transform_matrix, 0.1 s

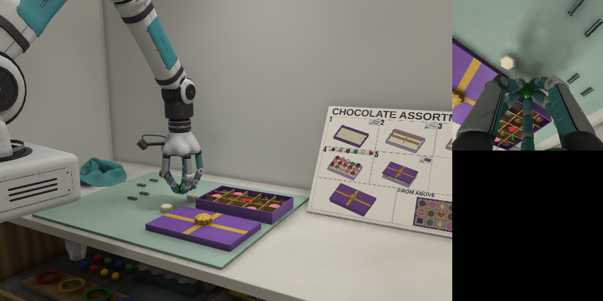R 571 94 66, 0 0 -100, 100 -7 0, 24, tips 0 -20 147, 18 -6 146, 11 15 147, -12 17 147, -20 -7 147. Base. Camera -185 -714 401, 74 64 -21, 65 -76 -1
matrix: 0.069 0.998 0.000 0.571 0.998 -0.069 0.003 0.094 0.003 0.000 -1.000 0.066; gripper: 0.024; thumb: 0.000 -0.020 0.147; index: 0.018 -0.006 0.146; middle: 0.011 0.015 0.147; ring: -0.012 0.017 0.147; little: -0.020 -0.007 0.147
base: 0.000 0.000 0.000

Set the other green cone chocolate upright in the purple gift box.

matrix: 0.070 0.998 -0.002 0.582 0.998 -0.070 0.003 0.060 0.003 -0.002 -1.000 0.071; gripper: 0.009; thumb: 0.000 -0.014 0.144; index: 0.011 -0.004 0.143; middle: 0.006 0.008 0.143; ring: -0.007 0.010 0.143; little: -0.012 -0.004 0.143
